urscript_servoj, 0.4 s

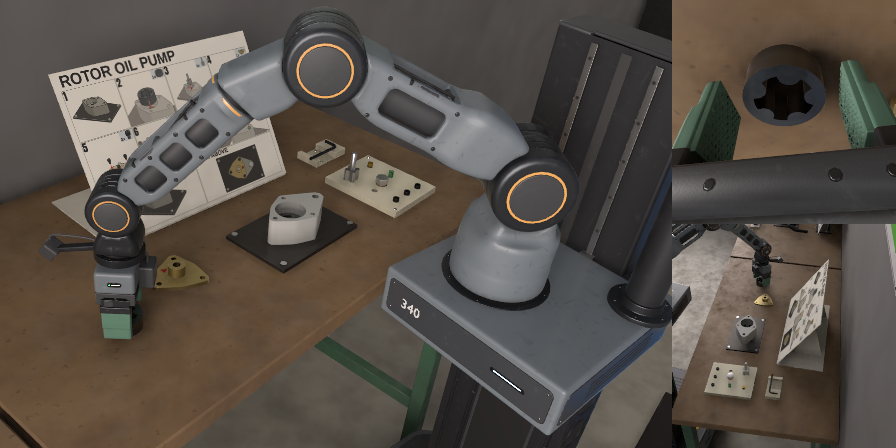R joints 40 58 80 0 42 -2, 472 -343 29, 1 0 -100, -61 -79 0, 74. Torso joints 591. Base. Camera 832 405 737, -61 -58 -55, -74 66 11
servoj([0.6945, 1.0055, 1.4040, 0.0059, 0.7266, -0.0367])
rq_move(54)
set_torso([0.591])
set_base([0.000, 0.000, 0.0000])

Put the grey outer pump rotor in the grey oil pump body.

servoj([0.6945, 1.0053, 1.4048, 0.0059, 0.7254, -0.0369])
rq_move(163)
set_base([0.000, 0.000, 0.0003])
